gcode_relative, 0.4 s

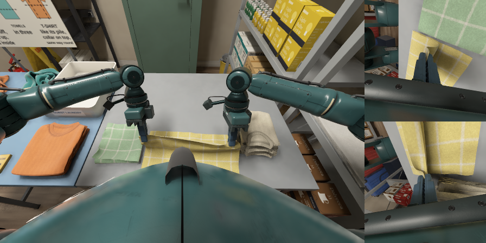R 356 -168 904, -42 -5 -90, 91 -2 -42, 2. L 372 131 903, -45 -7 -89, 89 -4 -45, 2. Base. Head 0 53. Camera 104 0 1347, 61 0 -79, 0 -100 0

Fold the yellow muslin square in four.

T1 G91 G1 X35.3 Y-1.1 Z-31.0 A-4.1 B1.6 C-0.1 S0.0
T2 G91 G1 X36.4 Y-2.1 Z-30.4 A0.2 B1.6 C-1.2 S0.0
